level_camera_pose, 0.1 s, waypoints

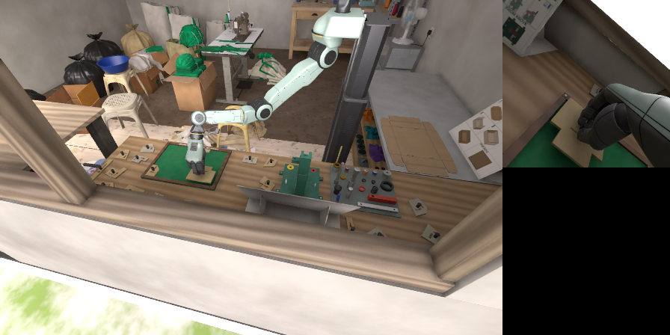R -274 829 828, 0 100 0, -16 0 -99, 6, tips 20 43 149, 31 67 150, 8 68 150, -13 50 69. Base. Camera 886, -2 70 71, 100 2 0
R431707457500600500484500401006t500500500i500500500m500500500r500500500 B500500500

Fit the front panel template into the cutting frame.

R431710457500600500484500401000t500508498i499497499m500496498 B499500500
